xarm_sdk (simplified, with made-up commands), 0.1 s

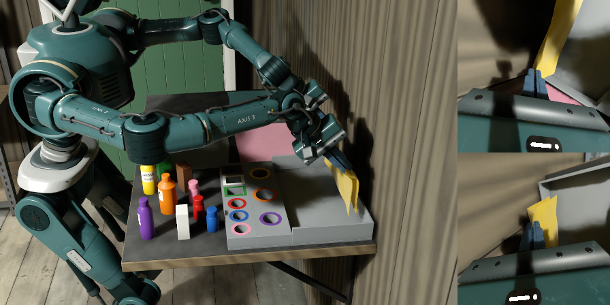R 707 -190 981, 63 14 -76, -74 -16 -65, 2. L 671 -5 984, 64 14 -76, -74 -17 -66, 2. Base. Camera 614 -1227 1608, -14 86 -50, 99 14 -3
right.set_servo_cartesian([706.6, -190.1, 981.1, -139.4, 0.4, -77.8])
right.set_gripper_position(17)
left.set_servo_cartesian([671.4, -5.0, 983.5, -139.1, -0.3, -77.4])
left.set_gripper_position(17)
base.move(0.0, 0.0, 0.0)

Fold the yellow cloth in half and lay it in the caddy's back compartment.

right.set_servo_cartesian([713.9, -189.5, 969.4, -138.8, 0.7, -78.0])
right.set_gripper_position(0)
left.set_servo_cartesian([679.0, -4.3, 971.2, -138.6, -0.1, -77.5])
left.set_gripper_position(0)
base.move(0.1, -0.1, 0.0)
